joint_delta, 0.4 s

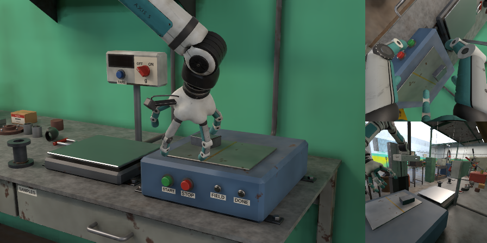R joints 57 60 71 40 65 -75, 523 -437 191, 41 44 -80, 91 -17 37, 131, tips 0 -73 147, 70 -23 147, 43 60 147, -43 60 147, -70 -23 147. Torso joints 877. Camera -364 -956 465, 84 49 -23, 51 -86 -1

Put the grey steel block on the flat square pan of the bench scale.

R386531346318533745471t500510500i483505500m489485500r511486500l517505500
